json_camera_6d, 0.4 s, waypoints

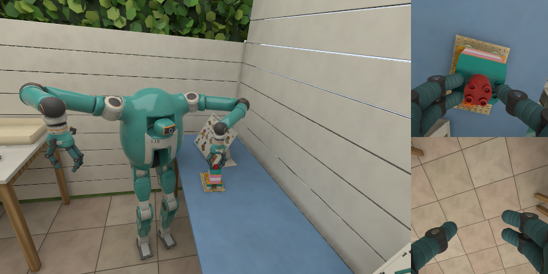R -532 112 812, -9 90 43, 100 9 2, 50, tips 0 -34 145, 12 33 146, -12 33 146. L 60 167 1240, -9 90 42, -93 7 -35, 36, tips 0 27 145, 12 -26 146, -12 -27 146. Base. Camera 827, 9 -90 -42
{"right": {"position": [-0.532, 0.112, 0.812], "rotation": [0.018, -0.426, 0.905, 0.996, 0.087, 0.021], "gripper": 0.050, "thumb": [0.000, -0.034, 0.145], "index": [0.012, 0.033, 0.146], "middle": [-0.012, 0.033, 0.146]}, "left": {"position": [0.060, 0.167, 1.240], "rotation": [0.351, 0.420, -0.837, -0.932, 0.073, -0.354], "gripper": 0.036, "thumb": [0.000, 0.027, 0.145], "index": [0.012, -0.026, 0.146], "middle": [-0.012, -0.027, 0.146]}, "base": [0.000, 0.000, 0.000]}

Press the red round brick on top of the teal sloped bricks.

{"right": {"position": [-0.532, 0.112, 0.812], "rotation": [0.027, -0.423, 0.906, 0.996, 0.092, 0.014], "gripper": 0.050, "thumb": [0.000, -0.035, 0.145], "index": [0.012, 0.033, 0.146], "middle": [-0.012, 0.033, 0.146]}, "left": {"position": [0.061, 0.159, 1.237], "rotation": [0.350, 0.432, -0.831, -0.932, 0.069, -0.356], "gripper": 0.041, "thumb": [0.000, 0.029, 0.145], "index": [0.012, -0.029, 0.146], "middle": [-0.012, -0.029, 0.146]}, "base": [0.000, 0.000, 0.000]}
